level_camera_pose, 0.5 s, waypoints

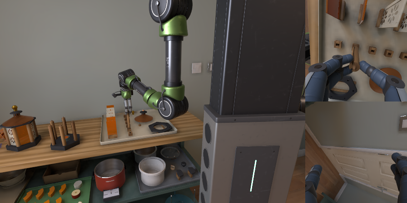R 552 241 1068, 9 54 84, 6 -84 53, 126, tips 0 -75 146, 12 74 147, -12 74 147. L -167 350 978, 1 100 0, -34 1 94, 9, tips 0 13 145, 12 -14 146, -12 -12 146. Base. Camera 487, -1 29 96, 100 3 0
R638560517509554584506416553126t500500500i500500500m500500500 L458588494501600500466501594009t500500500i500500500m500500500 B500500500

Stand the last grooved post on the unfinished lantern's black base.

L455568494500600500468500595000t500493497i500506498m500505498
